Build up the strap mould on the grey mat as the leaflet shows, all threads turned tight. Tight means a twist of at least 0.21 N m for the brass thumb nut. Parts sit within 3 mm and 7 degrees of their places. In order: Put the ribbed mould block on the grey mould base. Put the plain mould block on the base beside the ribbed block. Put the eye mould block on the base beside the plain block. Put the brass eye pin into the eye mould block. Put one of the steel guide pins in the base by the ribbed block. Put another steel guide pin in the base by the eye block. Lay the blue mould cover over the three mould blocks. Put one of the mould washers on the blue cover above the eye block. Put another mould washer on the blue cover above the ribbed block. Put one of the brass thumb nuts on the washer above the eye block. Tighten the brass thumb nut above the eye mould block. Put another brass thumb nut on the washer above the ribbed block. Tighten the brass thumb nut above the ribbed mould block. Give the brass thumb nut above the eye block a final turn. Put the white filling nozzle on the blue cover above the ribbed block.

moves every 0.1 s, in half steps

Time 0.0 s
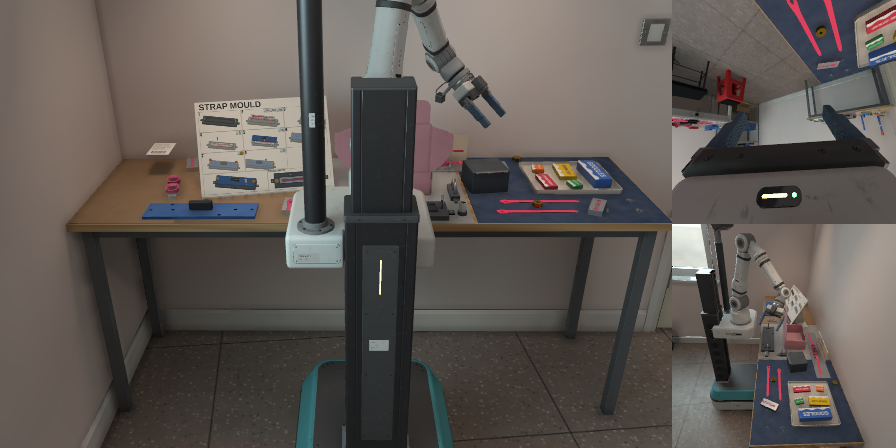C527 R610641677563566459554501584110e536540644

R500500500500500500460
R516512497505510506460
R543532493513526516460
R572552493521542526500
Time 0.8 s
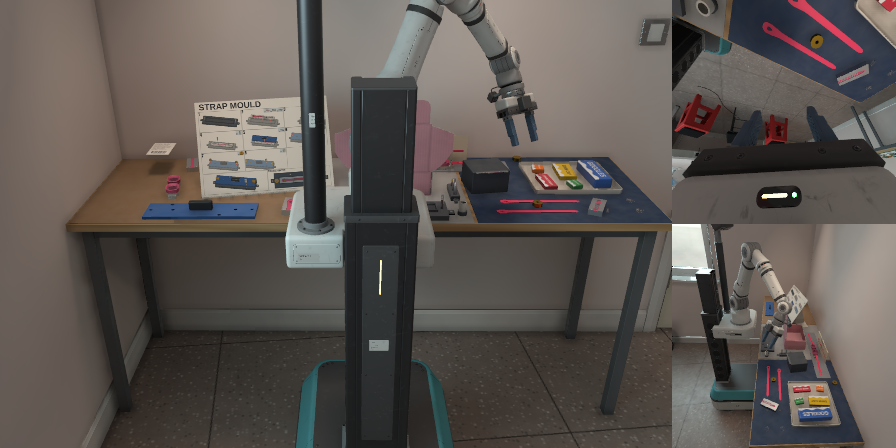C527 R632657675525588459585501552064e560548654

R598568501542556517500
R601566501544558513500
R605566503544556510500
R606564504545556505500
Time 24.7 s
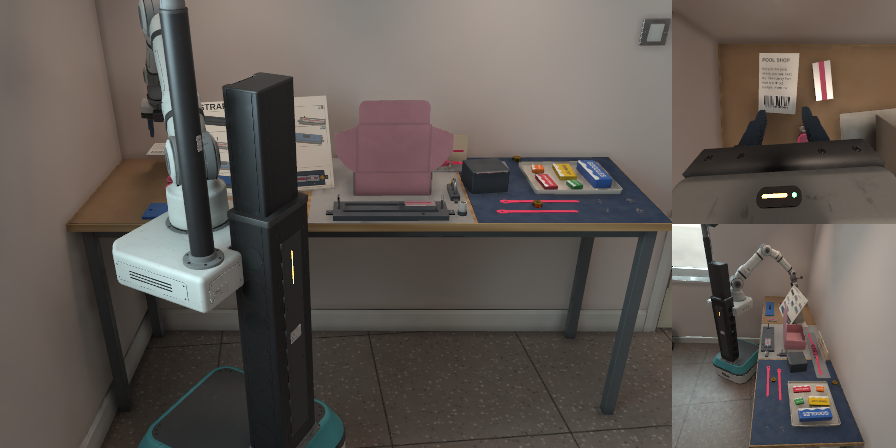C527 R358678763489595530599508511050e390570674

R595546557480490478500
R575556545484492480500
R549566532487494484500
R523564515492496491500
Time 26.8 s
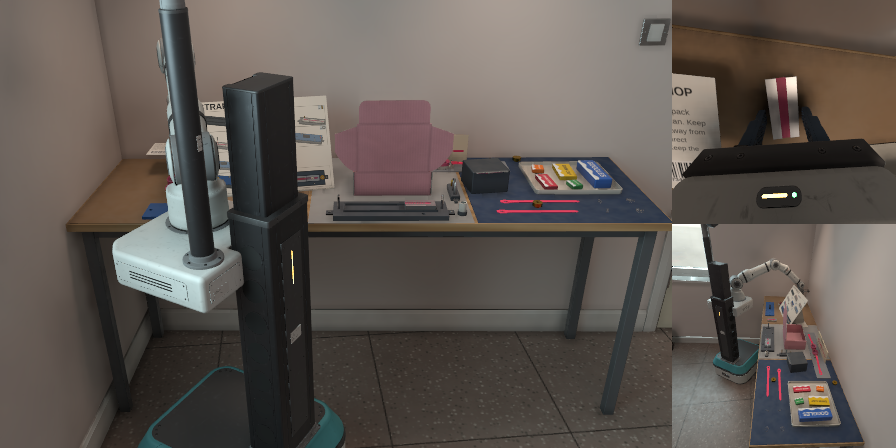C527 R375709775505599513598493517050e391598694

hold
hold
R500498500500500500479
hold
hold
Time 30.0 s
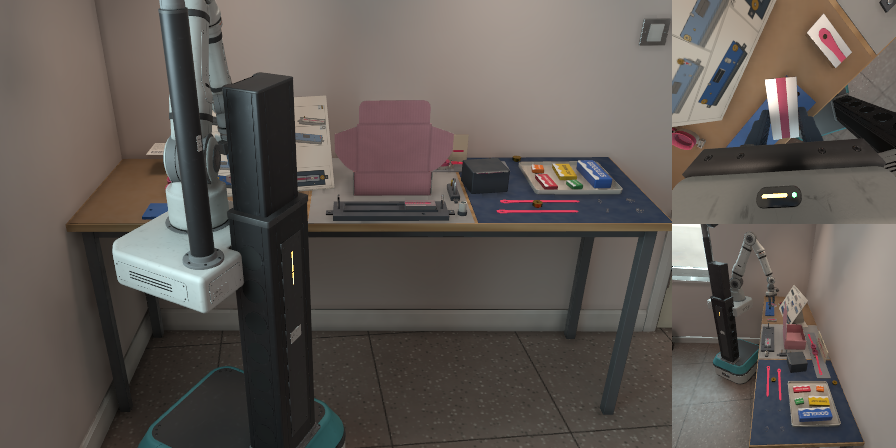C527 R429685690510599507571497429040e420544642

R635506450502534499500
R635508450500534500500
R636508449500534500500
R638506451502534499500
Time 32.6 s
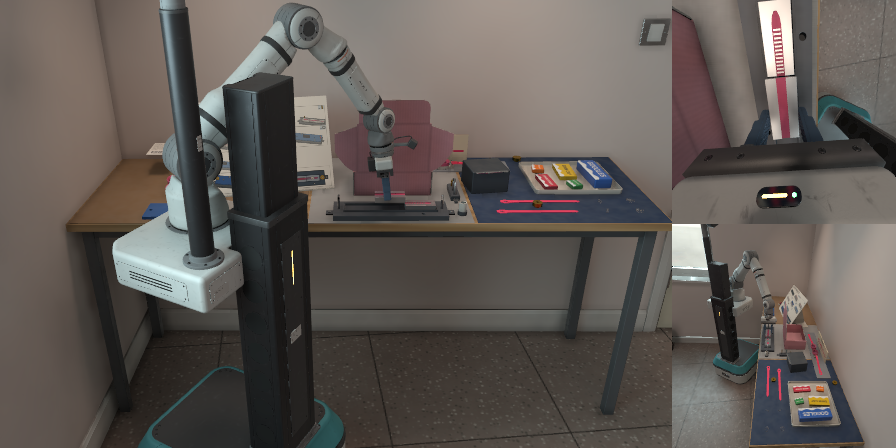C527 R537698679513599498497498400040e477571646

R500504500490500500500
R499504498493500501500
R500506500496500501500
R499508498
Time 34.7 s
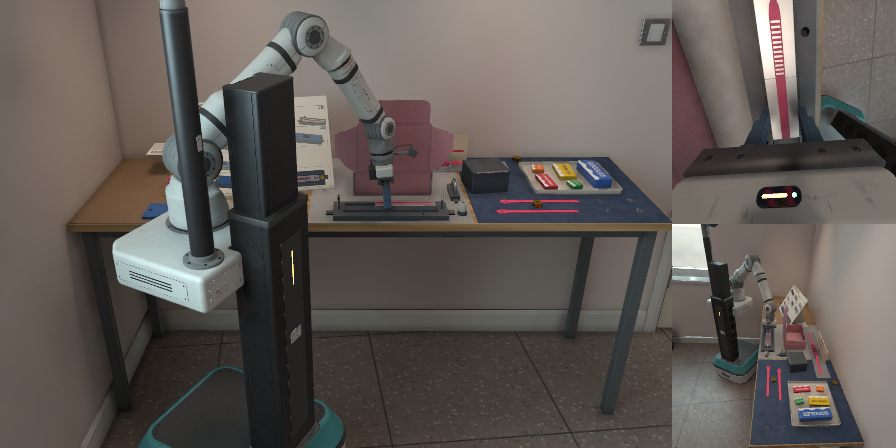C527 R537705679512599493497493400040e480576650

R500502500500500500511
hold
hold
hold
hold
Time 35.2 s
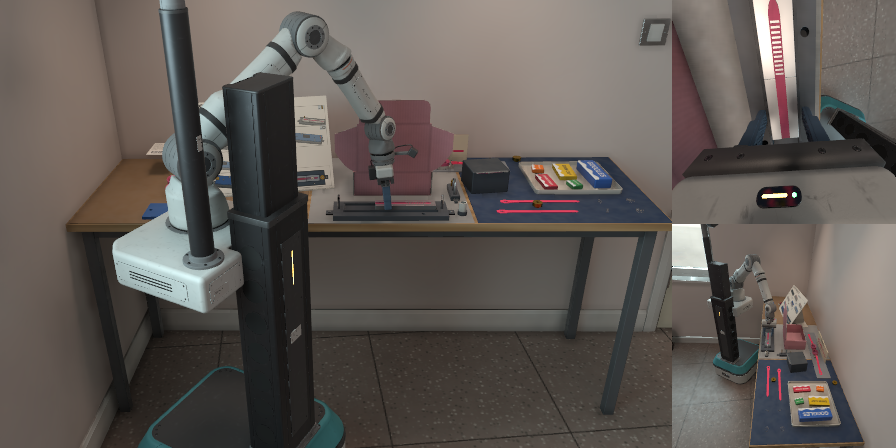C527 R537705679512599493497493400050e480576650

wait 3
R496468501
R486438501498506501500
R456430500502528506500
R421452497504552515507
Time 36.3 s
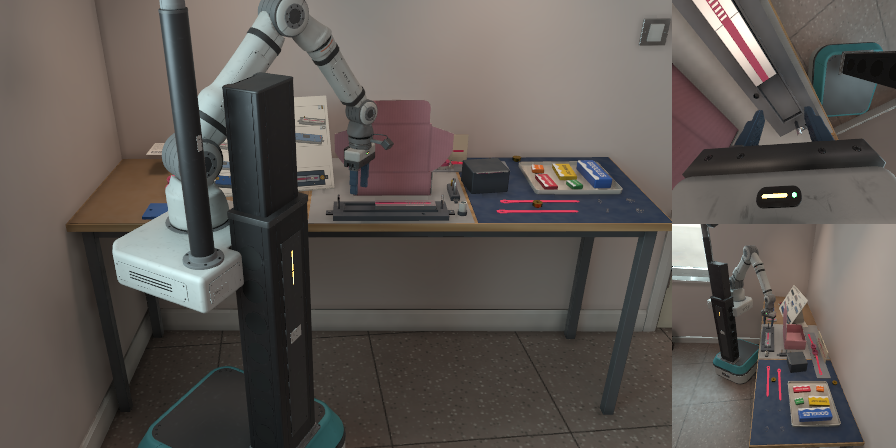C527 R513693680496600497448495414058e468563645

R393496504514568514500
R394496506516568513500
R394496509516568510500
R397494509518566509500
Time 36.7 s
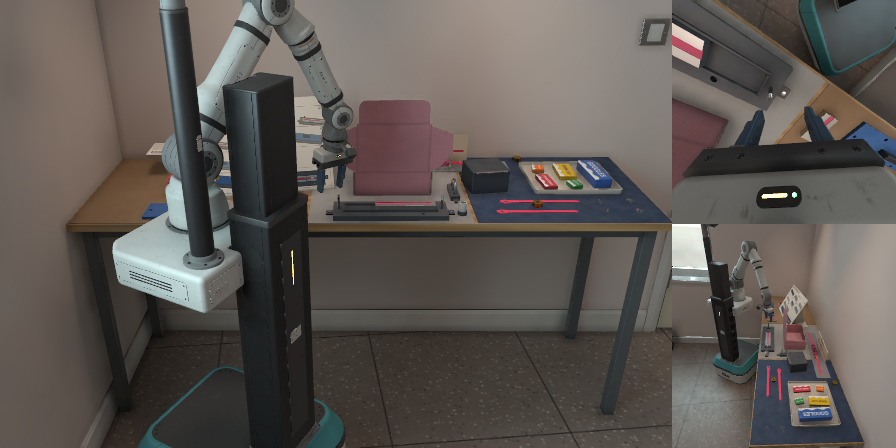C527 R492692681490599511415497447058e459556642

R401494511518564506500
R408496510518562503500
R427500508514550502500
R448504506510536500500
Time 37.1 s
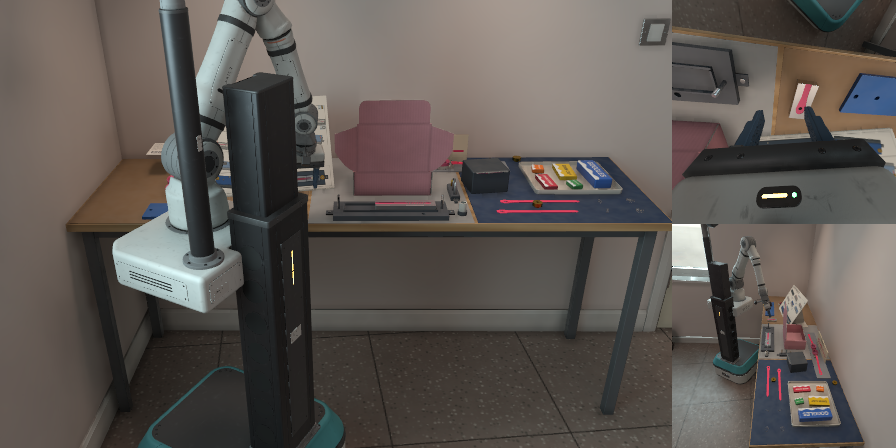C527 R474692683495596526401499485058e449550640

R462506507507528499500
R465506508507526499500
R467508506507524499500
R478520508506516501500
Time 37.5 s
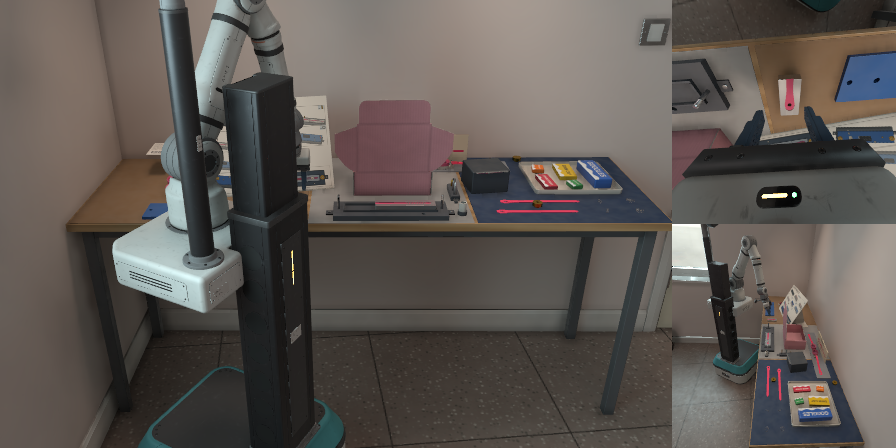C527 R466693684501595531400500503058e445550642

R489532509
R498530510500502500500
R498518507
hold
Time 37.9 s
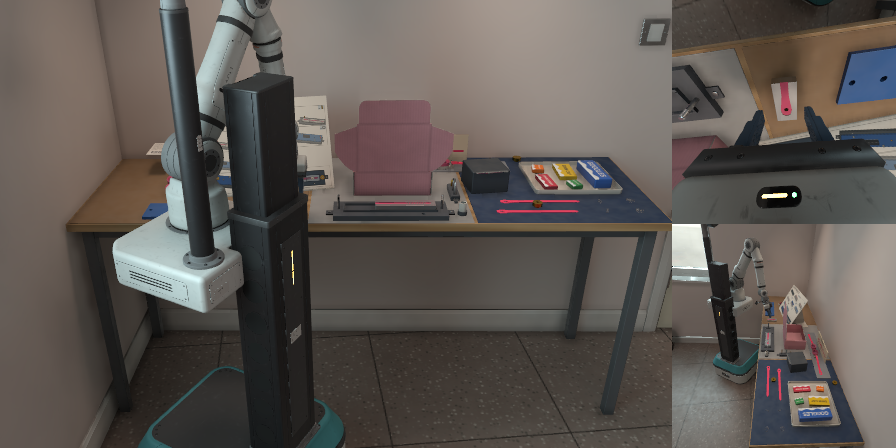C527 R465698686502595532400500506058e448553647

hold
hold
R498522507
R495544517
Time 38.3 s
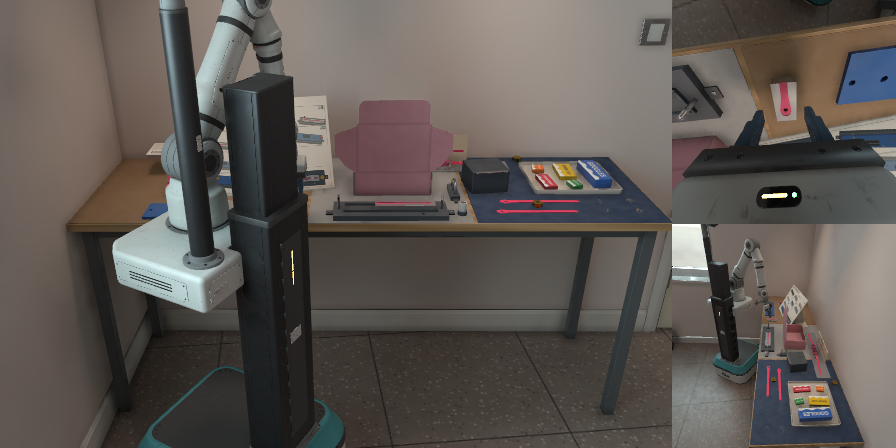C527 R464699686502595532400500507058e449554649

R497554518
R498542514
R499528508
R501518507
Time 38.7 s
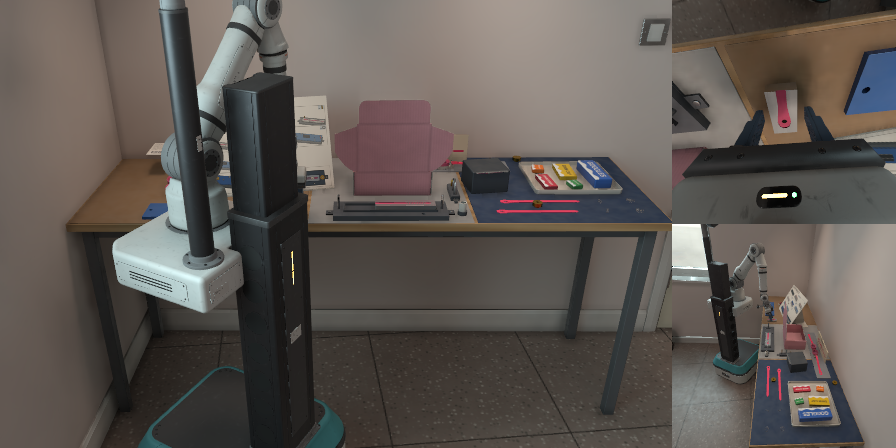C527 R464708689502595532400500506058e453561657

R501510504
hold
R500502500
R498500501
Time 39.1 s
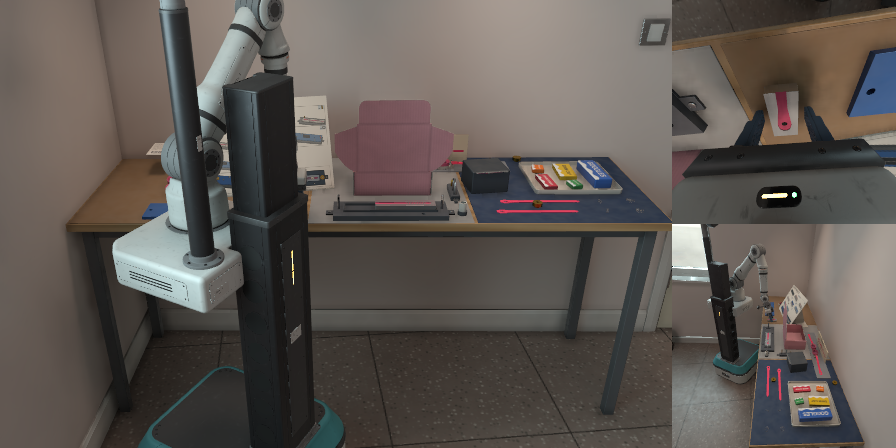C527 R464710690502595532400500506058e454562659

hold
hold
hold
R500500500500500500472
hold
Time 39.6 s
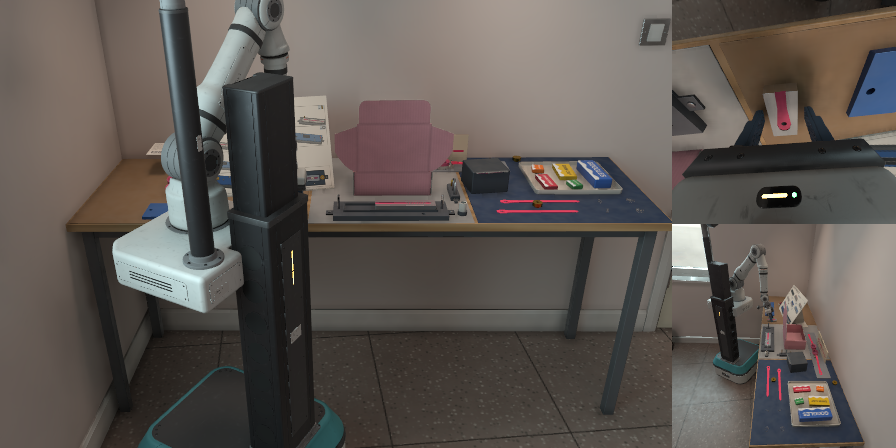C527 R464710690502595532400500506058e454562659

hold
hold
hold
hold
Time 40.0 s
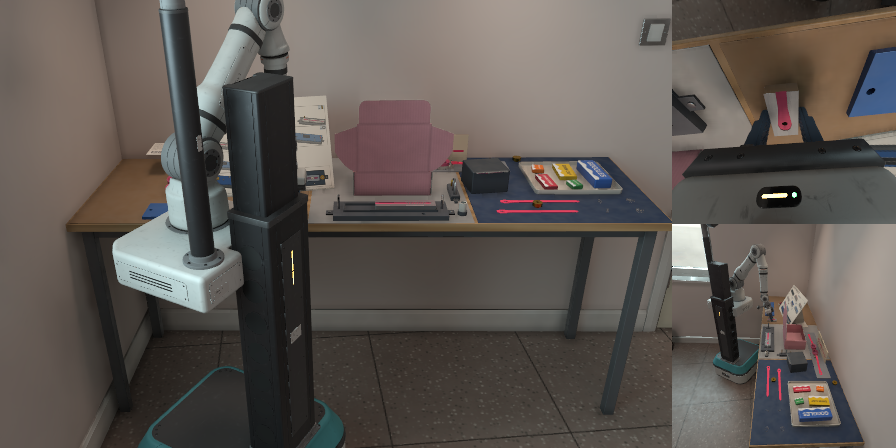C527 R464710690502595532400500506040e454562659

hold
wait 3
R496466501
R487432503500496500500
R456414510500486500500
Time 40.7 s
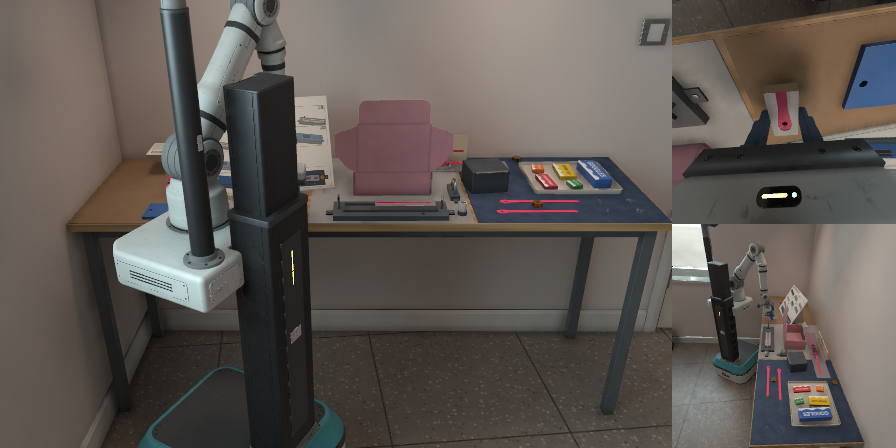C527 R464706691502595532400500506040e449557654

R424422517500474500500
R399430528500468500500
R385436529501464502500
R379440528501462502500
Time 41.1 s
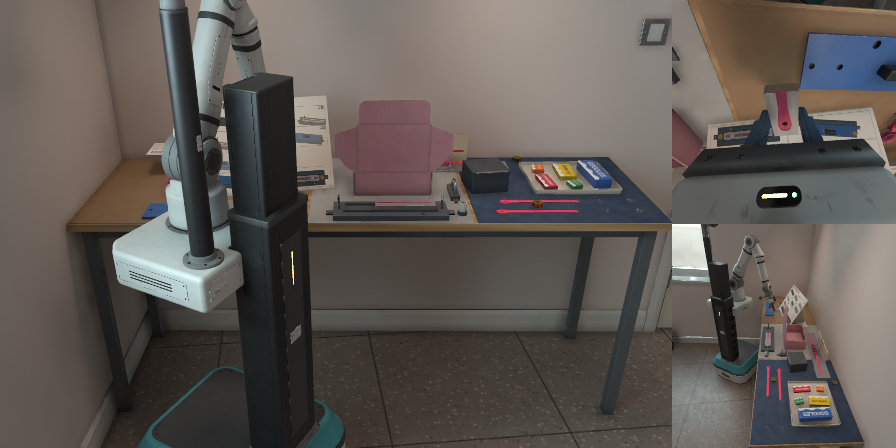C527 R448691694497595532401501489040e433547645

R379442528500462503500
R386446528498466501500
R398450523498470501500
R417460521498476501500
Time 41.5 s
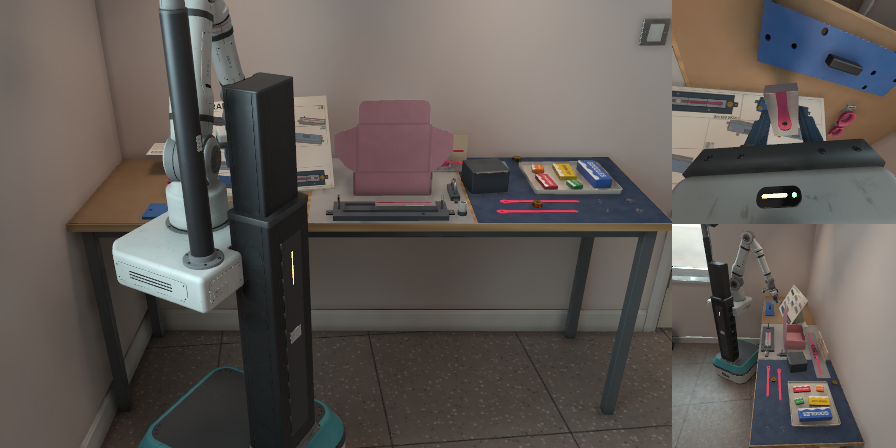C527 R423679701489595529407501463040e421543637

R436468516501482502500
R462480510501490502500
R483490504
hold
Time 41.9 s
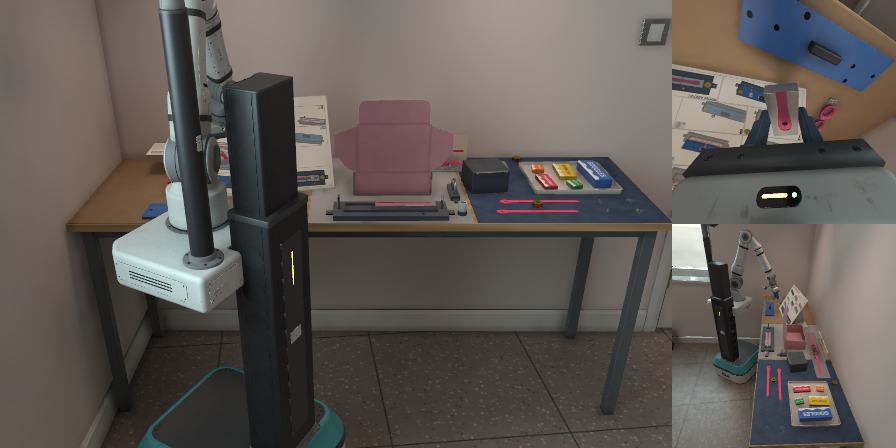C527 R414674703486595529410501456040e417542634

R500500500
hold
B499500501
B495500507
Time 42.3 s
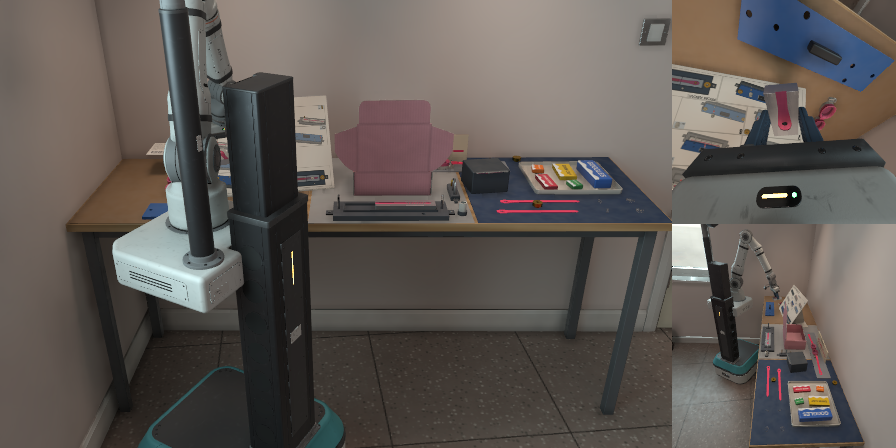C527 R414674703486595529410500456040e418542634

B487500516
B479499530
R502498499 B471499543
R499498498500498500500 B464499555
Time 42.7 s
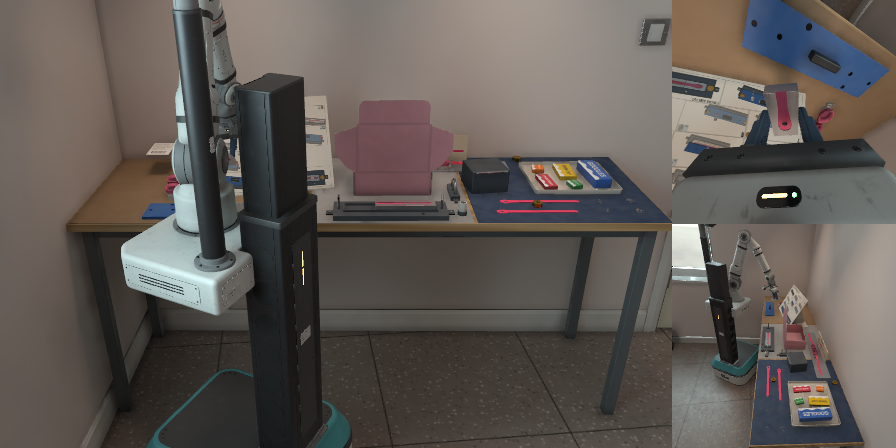C527 R416674699485595528412500452040e423542630

B457498567
R502498499 B452497577
B447497586
B444495594
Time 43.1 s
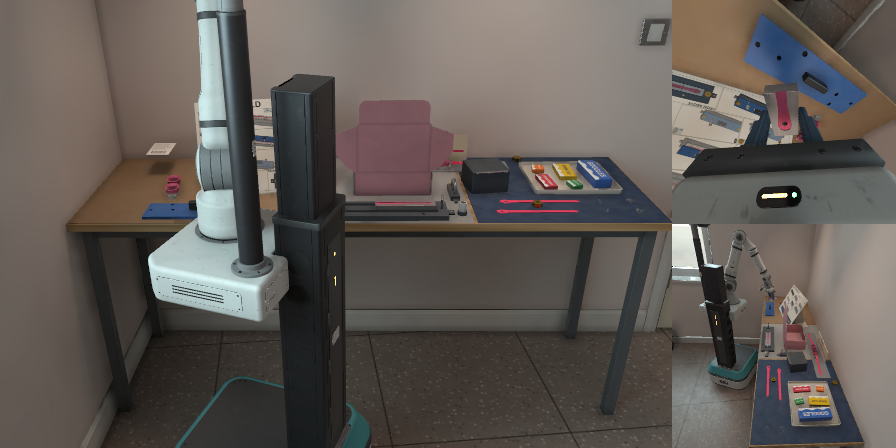C527 R419674689481595526420500440040e435542621

R500500500 B442494599
B442494603
B442491603
B441489598
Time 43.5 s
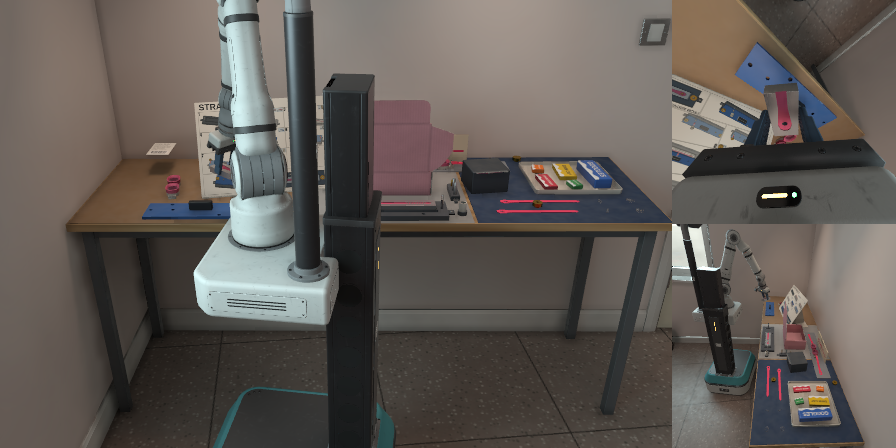C527 R420674675477595522432501426040e451542612

B445492590
B449491582
R499498498 B452487566
B460490551
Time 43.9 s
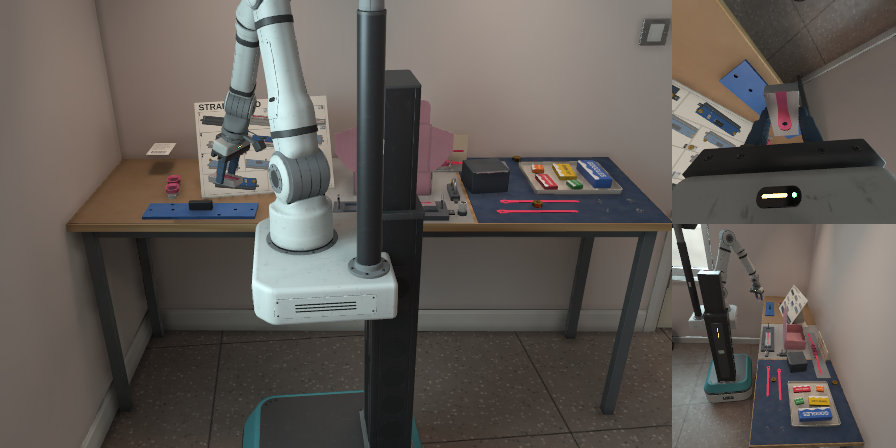C527 R424674659472595515453500412040e466542604

R497498497 B468491538
B473488521
B481488513
R500500500 B489489505
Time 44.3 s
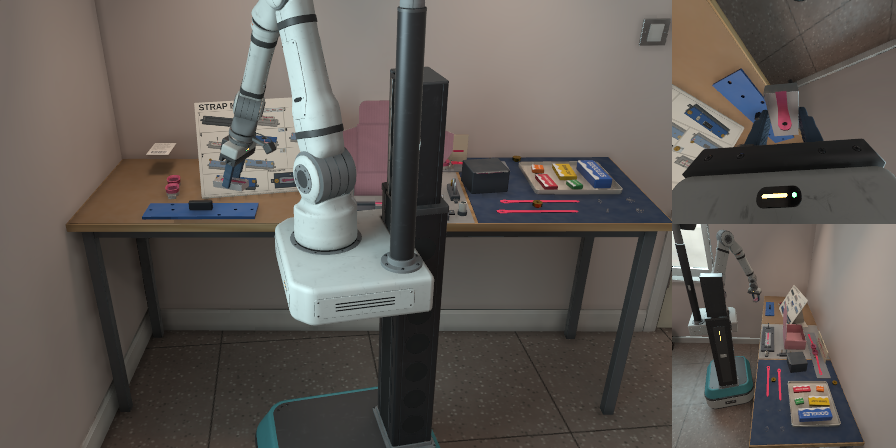C527 R428674652470595512462500407040e475542602

B494488498
B492488495
B485488492
B476488487
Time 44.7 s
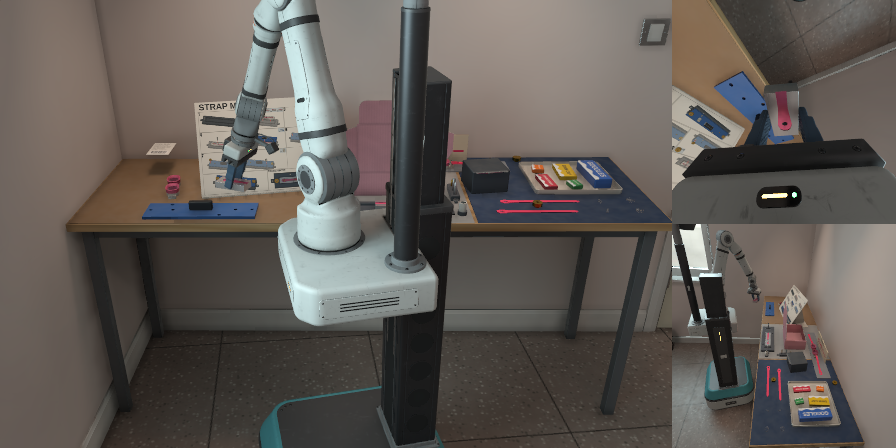C527 R429674651471595512463500407040e478542602

B468489478
R503498503498502501500 B461491469
B455492462
B449493453
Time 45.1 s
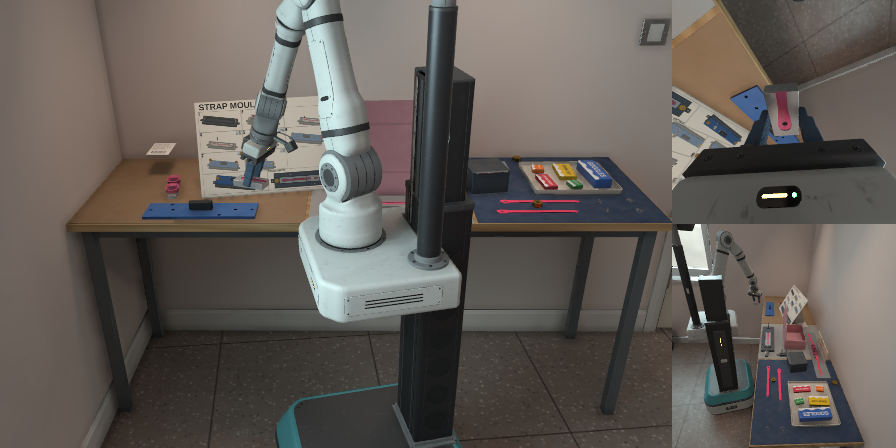C527 R441674654470595512463500407040e491542605

B445495447
B442496442
B440498439
B439499440
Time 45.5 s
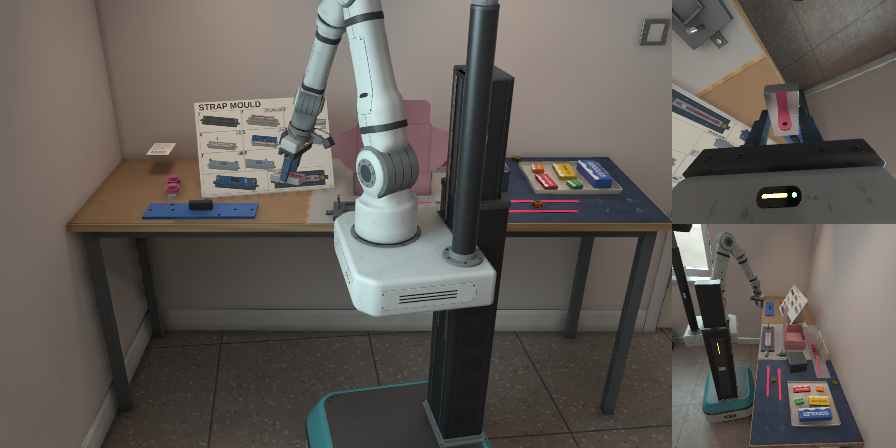C527 R469674663471595513457500410040e514542611

R503498500 B440500440
B442501443
B445502447
B449503452
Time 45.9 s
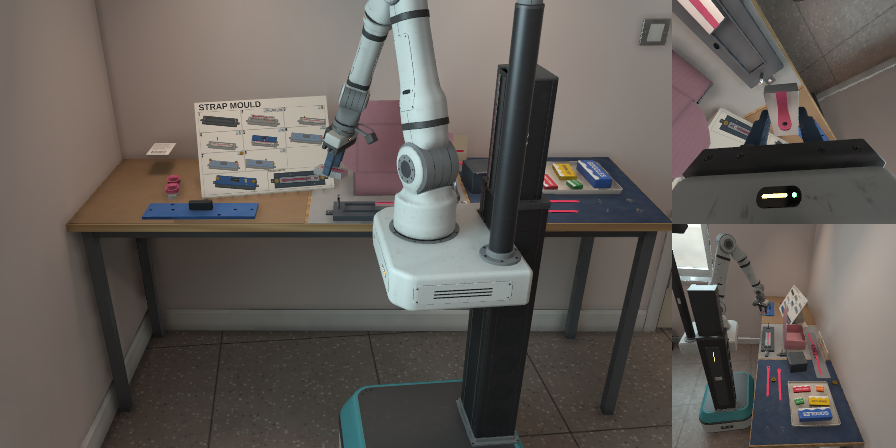C527 R498674671472595516450500413040e539542616

B454504456
R499500498 B460504461
B467505468
B475505476
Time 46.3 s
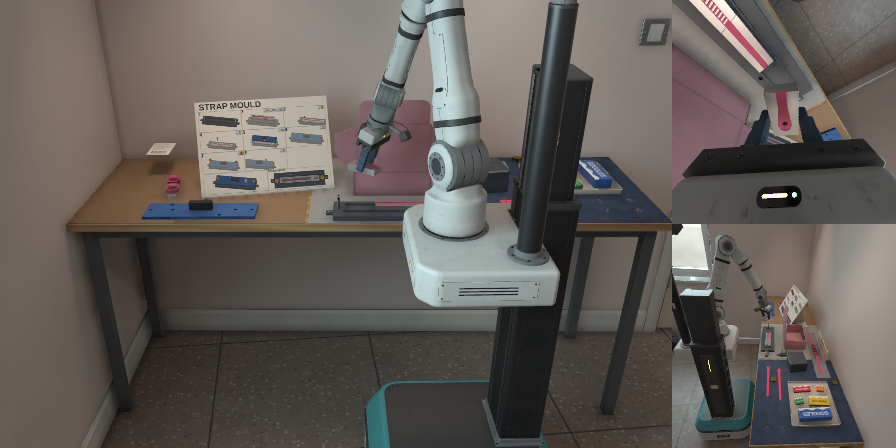C527 R521674677473595518444500417040e557542619

R497498500 B483506484
B491506492
R496500498
hold
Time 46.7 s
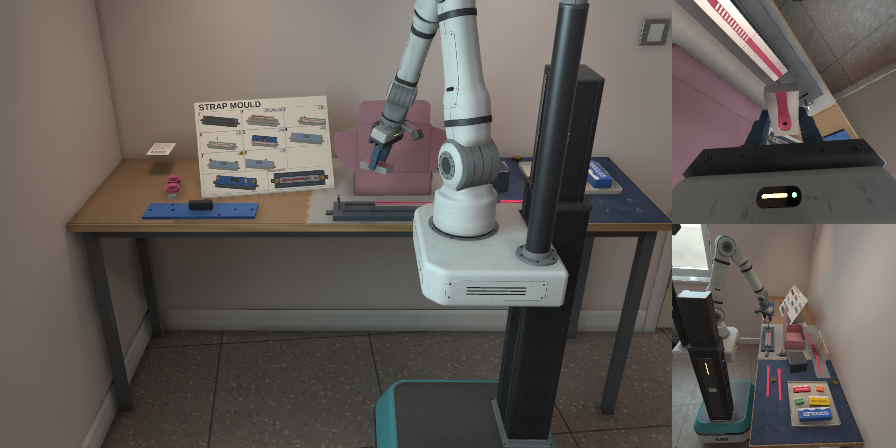C527 R528674679474595518441500419040e563542619

hold
hold
R486518501500478500500 B500500500
R470536504500454500500
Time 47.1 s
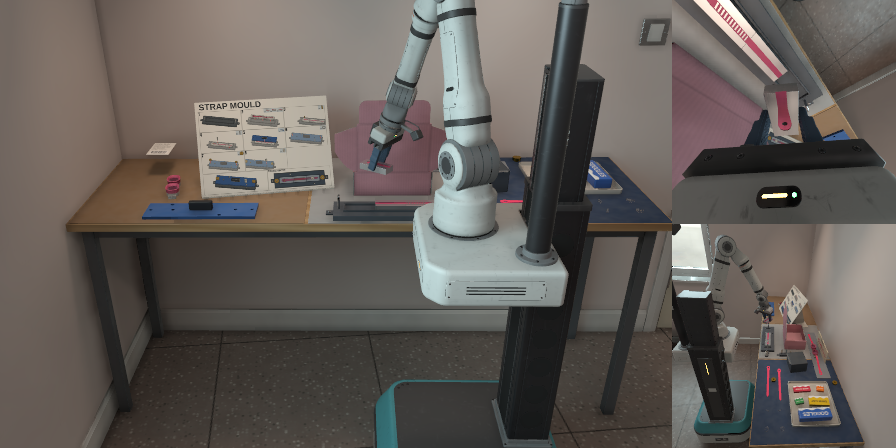C527 R527675679473595517445500416040e562542621

R459550507500440500500
R461550506501440502500
R464552503501442502500
R470552504501450502500
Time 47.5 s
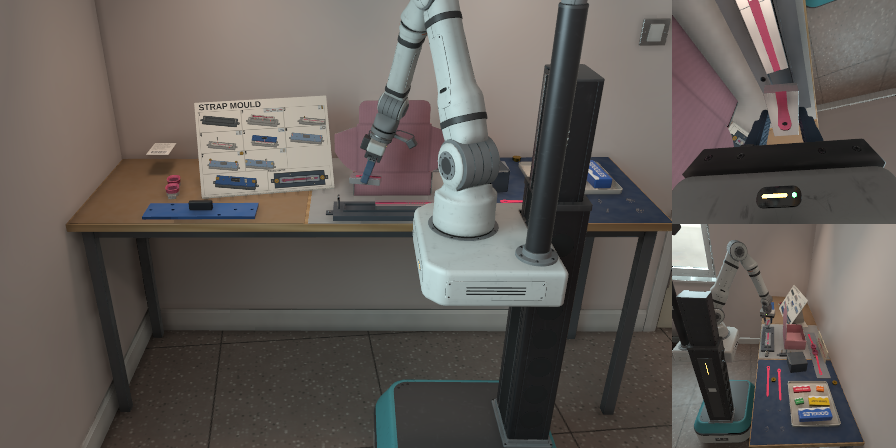C527 R519686680469595506483500401040e555549635

R480550504500468500500
R490540500
R497524500
R500512500
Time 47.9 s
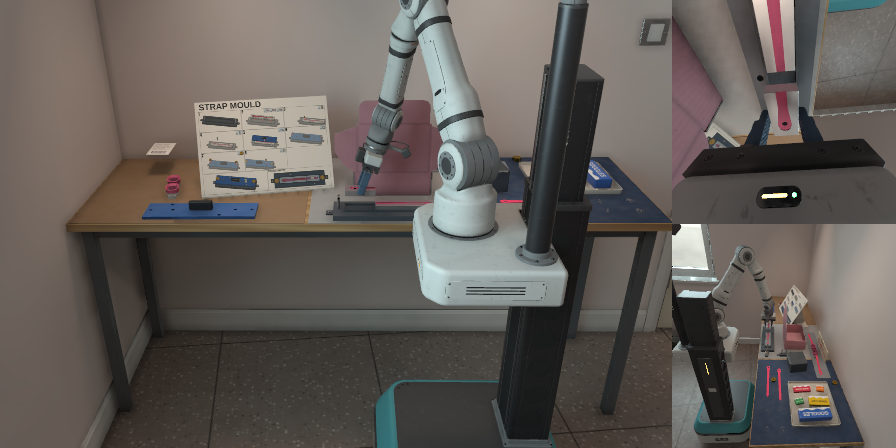C527 R516694680468595501497500400040e551554643

hold
hold
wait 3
R500500500
R500504500
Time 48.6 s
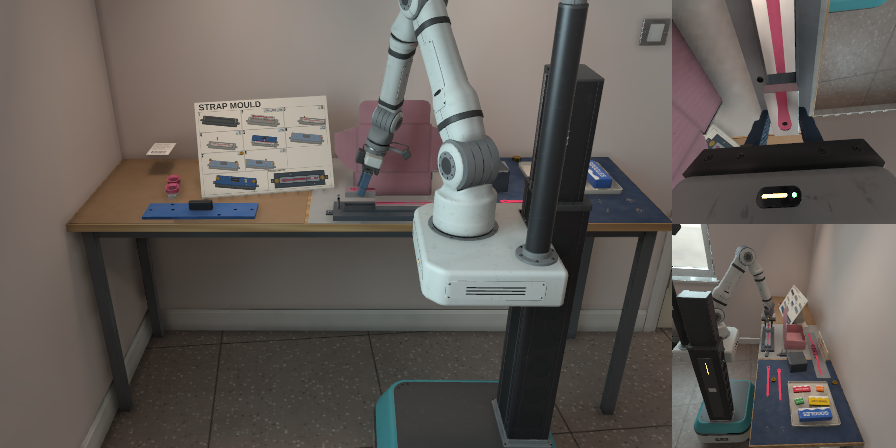C527 R516695680468595501497500400040e551555644

R500508500
R500508497
R500508497
R500508497501498502500
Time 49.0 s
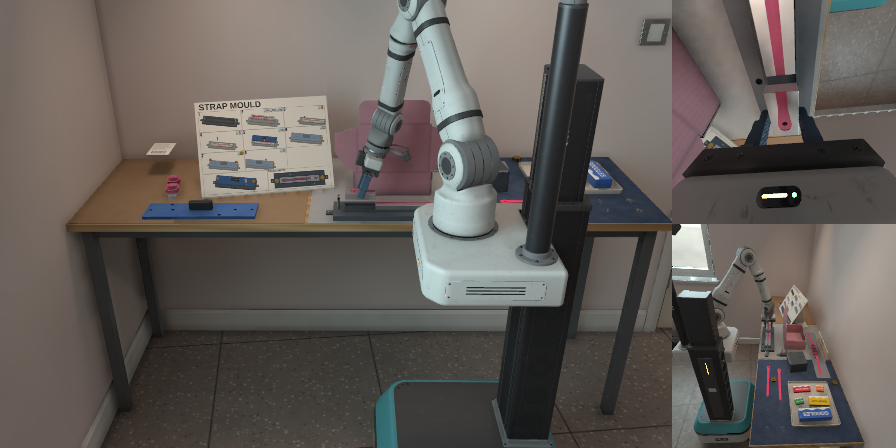C527 R516696680468595501497500400040e550556645

R500508500
R500508500
R500508500
R500508500
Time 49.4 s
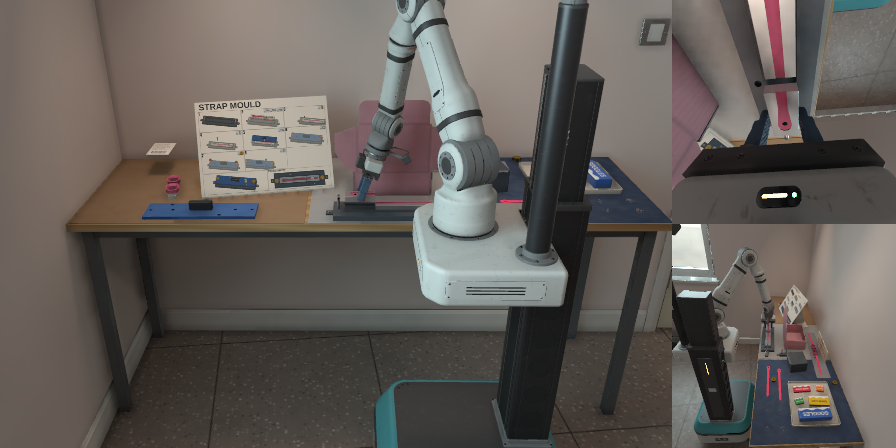C527 R516698680468595501497501400040e549557647

R500508500
R500508500
R500508500
R500508500
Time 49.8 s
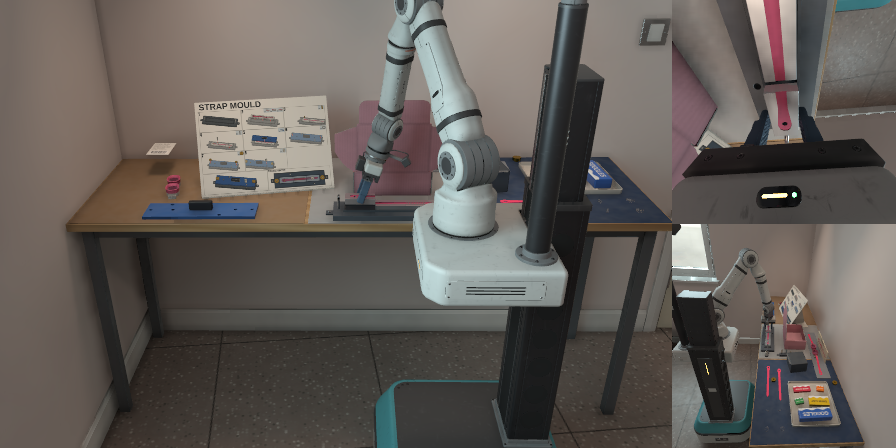C527 R516700680468595501498501400040e549558648

R500506500
R500506500
R500506500
R502506499
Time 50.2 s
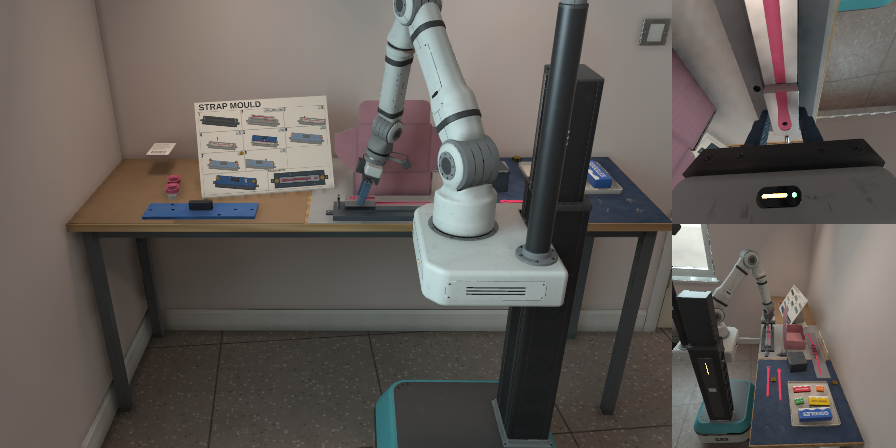C527 R516702680468595501497501400040e548559650

R502506499
R503506500
R503506500
R502506499
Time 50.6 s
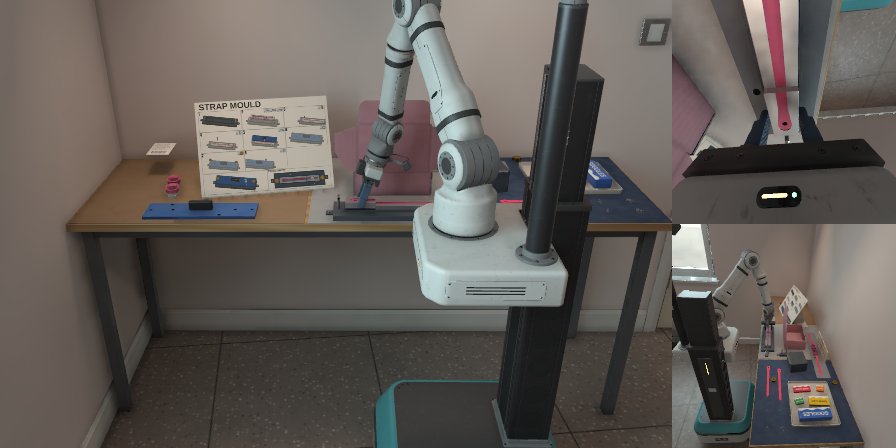C527 R516703680468595501498501400040e548560651

R502508499
R500508500
R500508500
R500506500
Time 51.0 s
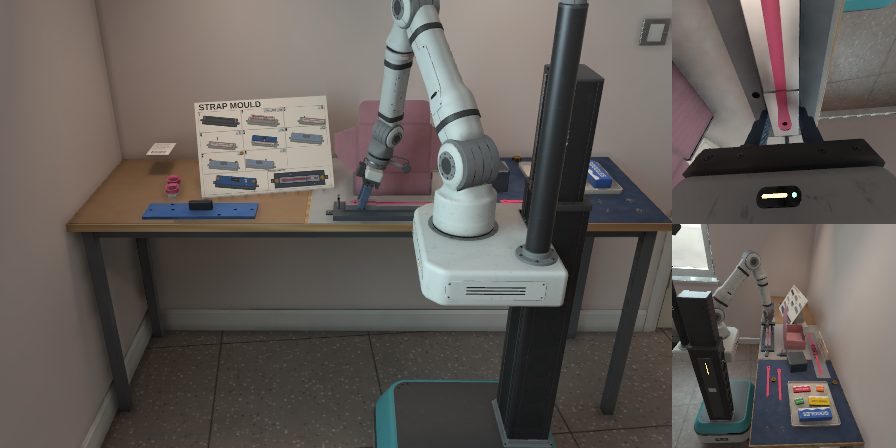C527 R516705680468595501498501400040e547562652

R500506500
hold
hold
R500500500
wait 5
R500500500500500500511
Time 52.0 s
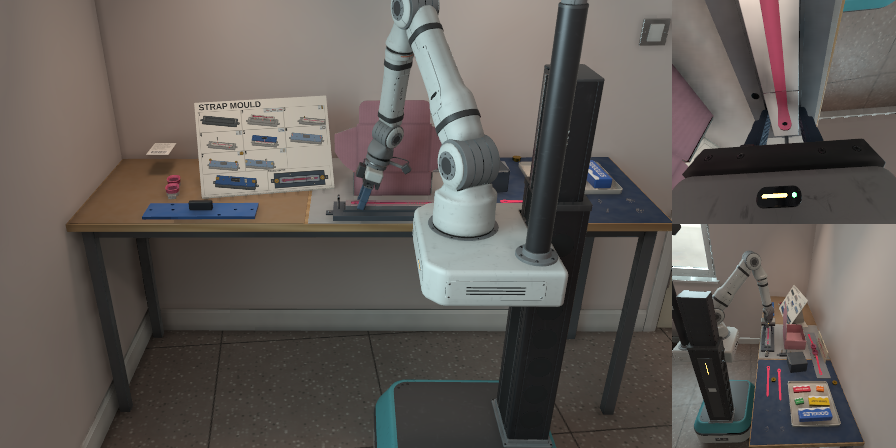C527 R516705680467595501498500400040e547562652

hold
hold
hold
hold
hold
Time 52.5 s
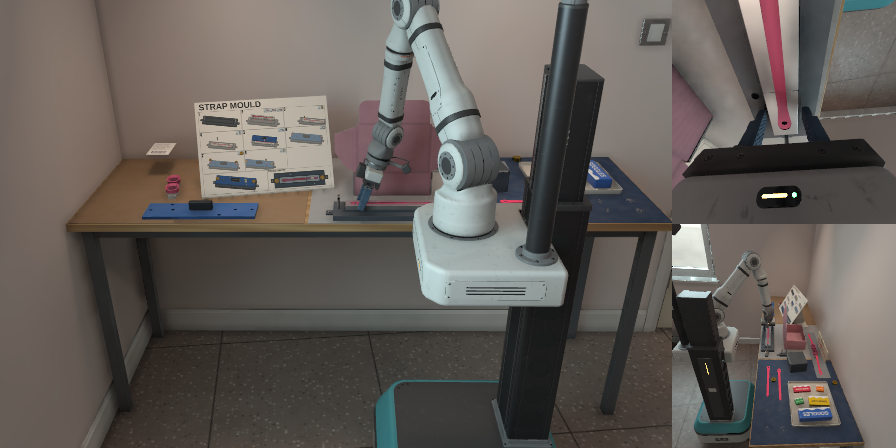C527 R516705680468595501498500400051e547562652

R500466500499496498500
R506436498499488498500
R526430487501466494500
R551450477502444490473
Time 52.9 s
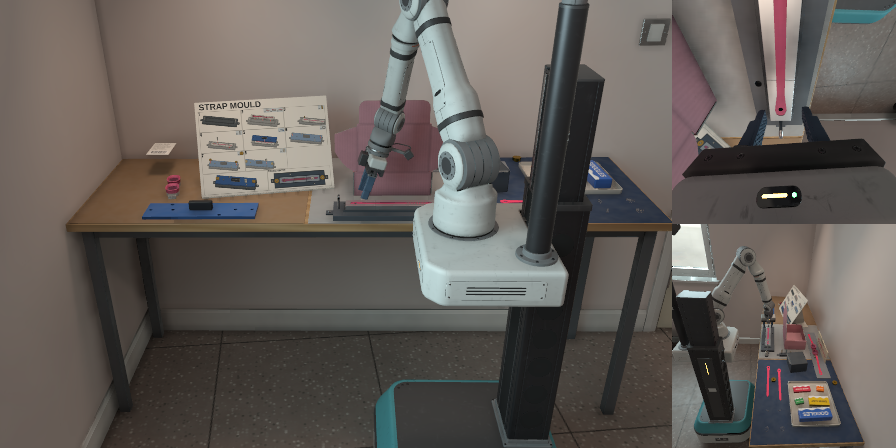C527 R519695678470595497513500401051e551556645

R568474479503430487500
R577486484504426489500
R582494496506426488500
R582494506507428489500
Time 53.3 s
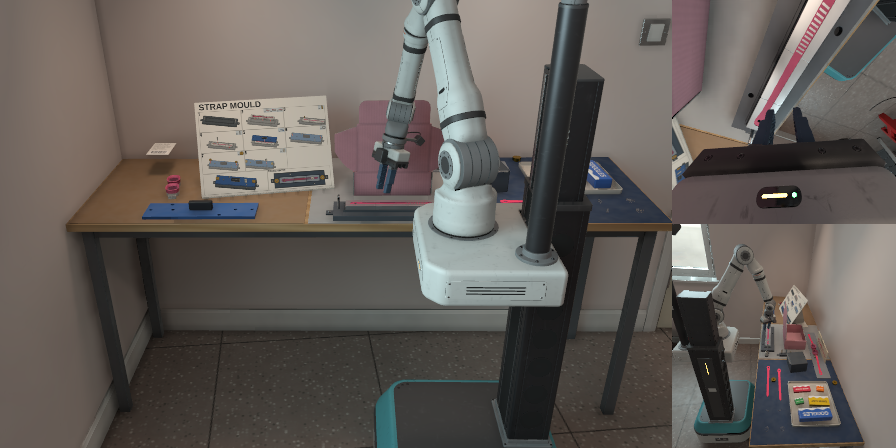C527 R535692676482598488559501419024e557552642

R581492512508428491500
R581490517508426491500
R579490521511426491500
R578490524512426493500
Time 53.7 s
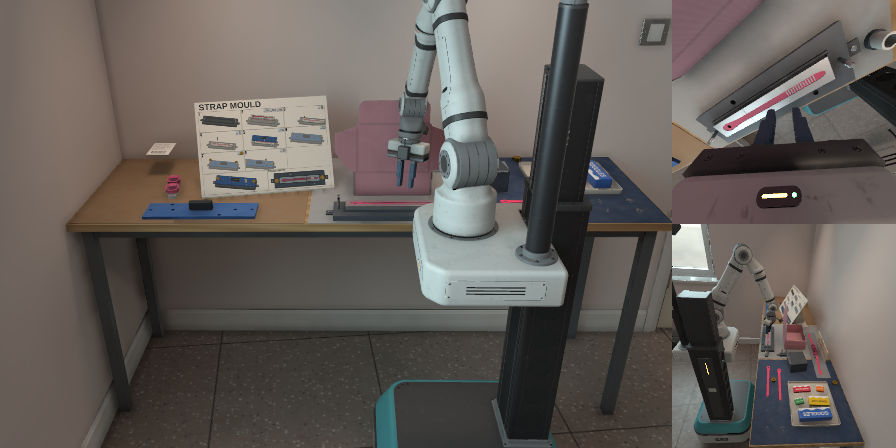C527 R551690679494599488591501457024e563551642

R578490524512428496500
R577490525513428497500
R574490525514428499500
R574488525513428500500
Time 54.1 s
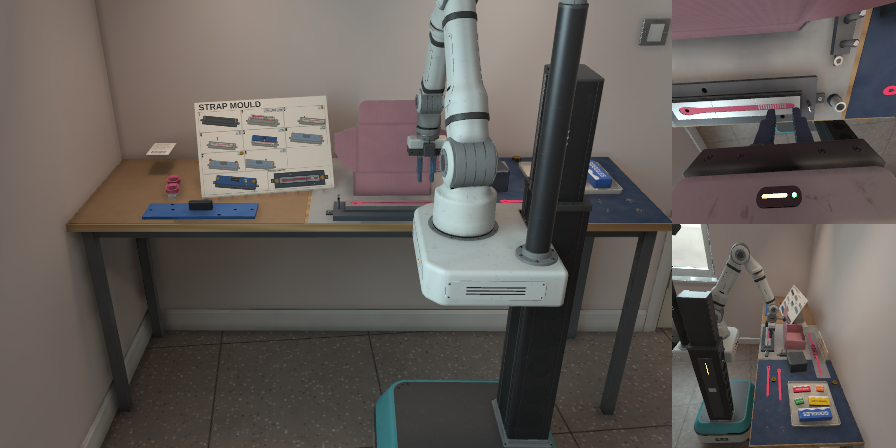C527 R566688684499600496600501506024e569549640

R574488525513428500500
R574488525513426503500
R573488526512426506500
R573488526511426507500
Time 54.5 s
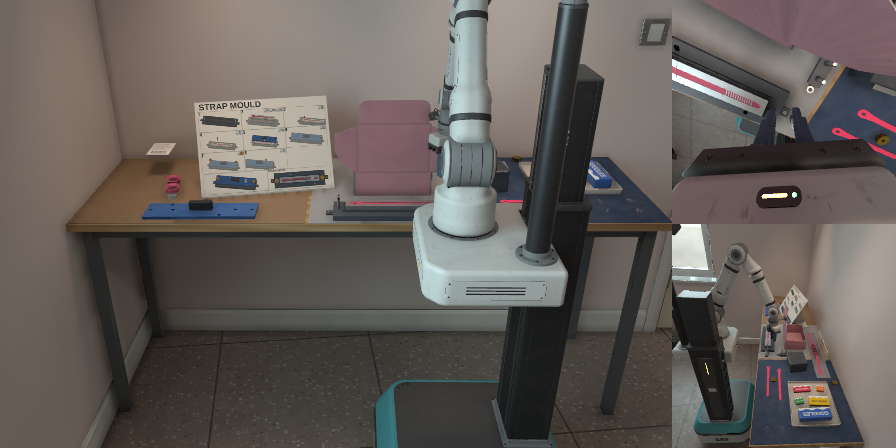C527 R579686688498600503587501548024e577548638

R569488532511428507500
R563488537509426508500
R553486547510426510500
R545488556509426511500
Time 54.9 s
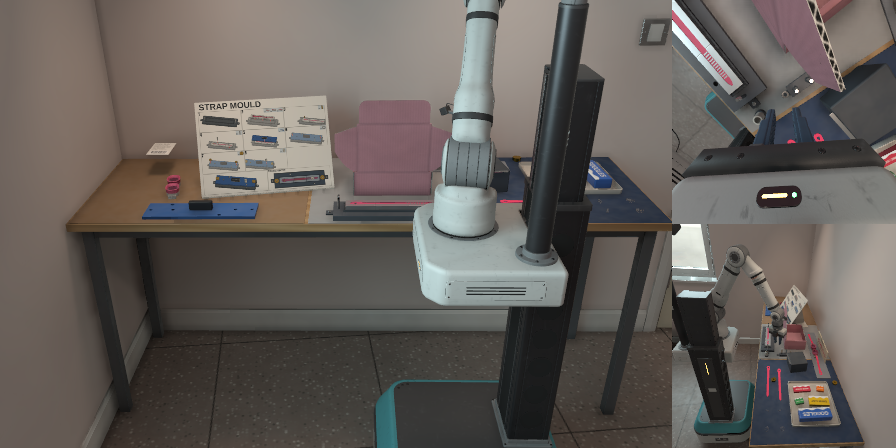C527 R593683697488599506548500588024e585550639

R530486566506426511500
R517488571504426512500
R501490574502426512500
R492494573500428513500
